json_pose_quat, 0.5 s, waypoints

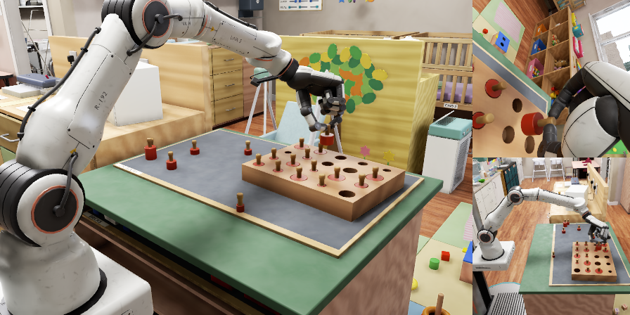R 825 -104 155, -5 -47 -88, 95 -30 10, 2, tips 24 49 154, 26 80 156, 10 64 89, -15 61 79, -31 60 72. Base. Camera -171 -627 494, 70 62 -35, 65 -76 -3
{"arm": {"position": [0.825, -0.104, 0.155], "rotation": [0.180, 0.790, 0.564, -0.162], "gripper": 0.002, "thumb": [0.024, 0.049, 0.154], "index": [0.026, 0.080, 0.156], "middle": [0.010, 0.064, 0.089], "ring": [-0.015, 0.061, 0.079], "little": [-0.031, 0.060, 0.072]}, "base": [0.000, 0.000, 0.000]}

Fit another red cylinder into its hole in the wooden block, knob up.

{"arm": {"position": [0.806, -0.186, 0.117], "rotation": [0.161, 0.845, 0.475, -0.184], "gripper": 0.000, "thumb": [0.025, 0.056, 0.151], "index": [0.027, 0.073, 0.153]}}
